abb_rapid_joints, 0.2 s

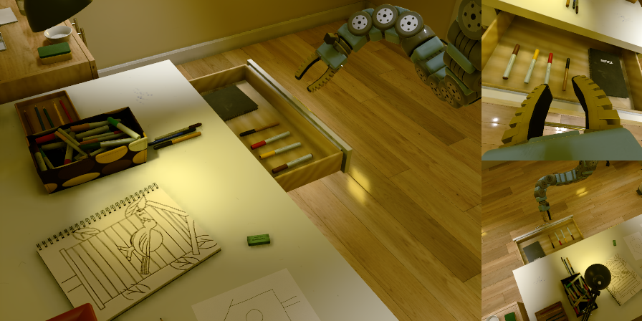R joints 6 4 14 27 84 -33 83, 543 140 156, 7 79 -62, 86 26 43, 36. Torso joints 298. Camera -459 907 947, 66 -36 -66, -49 -87 -1
MoveAbsJ [6.5,3.6,14.2,27.1,84.1,-33.4,83.0], vmax, fine, tool0;
g_MoveTo 35.9;
Set_torso [297.9];

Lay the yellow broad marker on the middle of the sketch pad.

MoveAbsJ [4.5,3.3,14.9,28.2,82.2,-33.5,95.1], vmax, fine, tool0;
g_MoveTo 35.0;
Set_torso [298.7];
